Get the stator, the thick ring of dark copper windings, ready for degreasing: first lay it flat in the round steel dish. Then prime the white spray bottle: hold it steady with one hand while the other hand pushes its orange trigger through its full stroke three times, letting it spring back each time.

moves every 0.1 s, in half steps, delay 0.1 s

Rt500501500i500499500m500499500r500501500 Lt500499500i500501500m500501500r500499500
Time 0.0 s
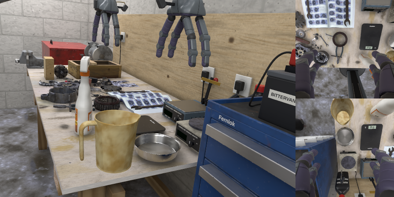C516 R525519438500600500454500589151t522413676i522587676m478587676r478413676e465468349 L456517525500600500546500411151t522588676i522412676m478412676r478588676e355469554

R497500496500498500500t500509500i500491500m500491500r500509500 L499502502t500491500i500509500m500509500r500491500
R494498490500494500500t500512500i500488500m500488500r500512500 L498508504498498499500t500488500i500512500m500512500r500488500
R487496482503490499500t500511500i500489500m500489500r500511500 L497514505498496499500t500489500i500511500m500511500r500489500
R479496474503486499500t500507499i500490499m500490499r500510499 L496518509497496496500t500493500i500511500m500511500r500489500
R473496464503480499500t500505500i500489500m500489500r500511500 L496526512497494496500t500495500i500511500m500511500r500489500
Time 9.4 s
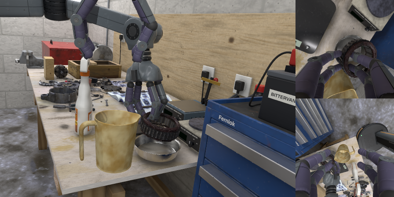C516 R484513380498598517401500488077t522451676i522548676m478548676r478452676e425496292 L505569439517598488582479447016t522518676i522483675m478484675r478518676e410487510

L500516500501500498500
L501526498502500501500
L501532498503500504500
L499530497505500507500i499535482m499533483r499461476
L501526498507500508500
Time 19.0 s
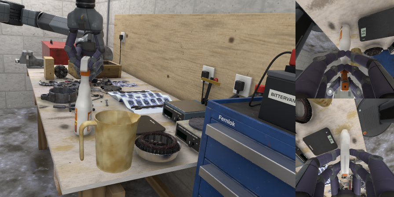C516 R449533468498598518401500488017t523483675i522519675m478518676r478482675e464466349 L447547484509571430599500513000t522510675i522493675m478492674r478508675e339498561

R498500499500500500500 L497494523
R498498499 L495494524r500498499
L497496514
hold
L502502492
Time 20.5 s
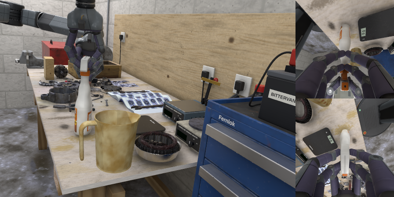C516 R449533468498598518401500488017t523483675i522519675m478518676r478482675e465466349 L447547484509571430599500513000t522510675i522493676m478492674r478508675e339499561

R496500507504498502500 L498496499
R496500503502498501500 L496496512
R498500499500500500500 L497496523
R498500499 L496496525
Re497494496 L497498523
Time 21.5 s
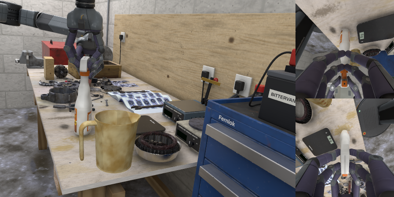C516 R449533468498599517401500487017t522483675i522519675m478518676r478482675e464465349 L446547491509571430599500513000t522510675i522493676m478492674r478508675e336499562

R500498500t500518492i500474488m500472487r500526488 L499498506
Rt500506498i500491497m500490497r500509497 L498494513t500504500i500496499m500496500r500504500
Rt500499500i500501500m500501500r500499500 L498490521t500514501i500484501m500484502r500516502
R500494500t500498500i500502500m500502500r500498500 L496486530t500520501i500477501m500477502r500524502
R500484500t500497500i500503500m500503500r500497500 L495482538m500481501r500520501
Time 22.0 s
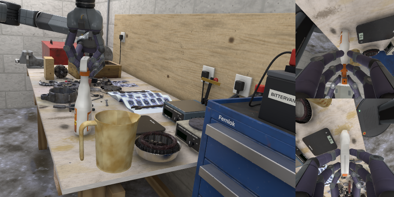C516 R449533468498598517401500487021t522481676i522521675m478520676r478480676e464465349 L445545495509571430599500513015t522519676i522484676m478483676r478517676e335499562

R500470500t500497500i500503500m500503500r500497500 L495478546m500490500r500510500
R500452496t500488500i500512500m500512500r500489500 L493476555
R502438487t500483500i500517500m500518499r500483500 L492474556m500500499e487486503
R505432469t500486500i500513500m500514499r500486500 L494474553m500501500r500499500
R505432449m500508500e479486453 L495476546t500499500
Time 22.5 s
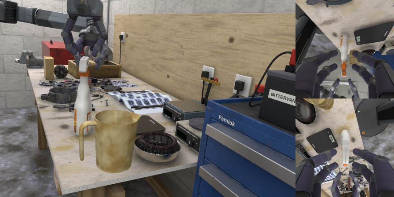C516 R449521466498598518401500487051t522466676i522536676m478535676r478466676e463463347 L443539509509571430599500513041t522530676i522470676m478469676r478531676e332497562

R508436439 L495480538
R508446439t500499500 L495484531i500501500m500501500
R505462454 L497490523r500499500
R504476470 L498494517m500501500
R503488486
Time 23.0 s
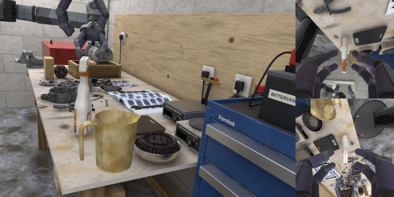C516 R451506452498598518401500487059t522461676i522539676m478539676r478461676e458462334 L442534518509571430599500513040t522529676i522471676m478470676r478530676e330496562

hold
hold
hold
hold
hold
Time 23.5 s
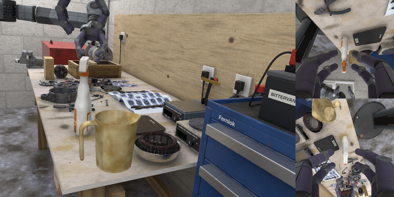C516 R451506451498598518401500487059t522461676i522539676m478539676r478461676e457463333 L442534518509571430599500513039t522529676i522471676m478470676r478530676e330496562

hold
hold
hold
hold
hold
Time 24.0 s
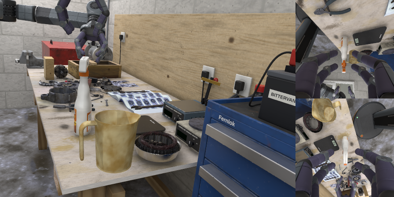C516 R451506451498598517401500487059t522461676i522539676m478539676r478461676e457463333 L442534518509571430599500513039t522529676i522471676m478470676r478530676e330496562

done
